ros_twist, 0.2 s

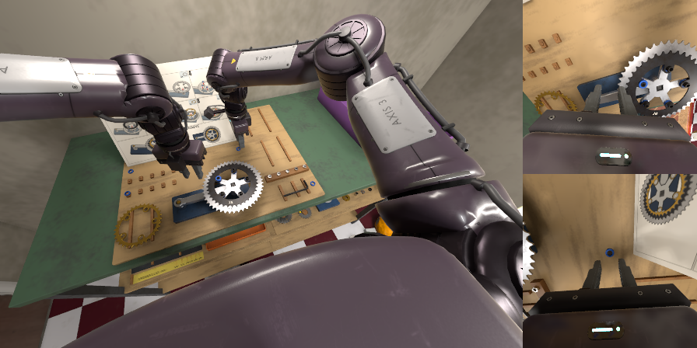R 609 -107 901, 0 0 -100, 100 0 0, 31. L 465 71 962, 0 0 -100, -38 -92 0, 30. Base. Camera 125 -23 1388, 53 -19 -83, -33 -94 0

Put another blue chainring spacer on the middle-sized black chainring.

right_twist: {linear: {x: 0.007, y: 0.060, z: -0.015}, angular: {x: 0.00, y: 0.00, z: 0.00}}
right_gripper: {position: 0.031}
left_twist: {linear: {x: 0.069, y: 0.254, z: 0.000}, angular: {x: -0.02, y: 0.01, z: 2.04}}
left_gripper: {position: 0.030}
cmd_vel: {linear: {x: 0.000, y: 0.000}, angular: {z: 0.00}}
